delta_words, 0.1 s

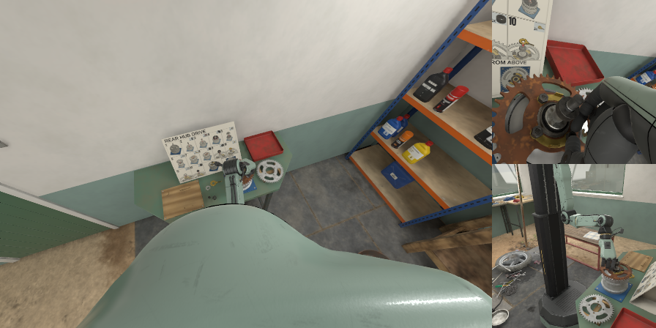R -14 851 462, -4 100 -8, 55 9 83, 0, tips 22 40 129, 25 68 131, 8 52 80, -13 49 72. Base. Head -14 58. Camera 993, 0 84 54, 100 0 0

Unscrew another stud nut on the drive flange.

R right 1 away 1 ccw 6 close 1t501510495i501492496m500500497r500501498 B500500500
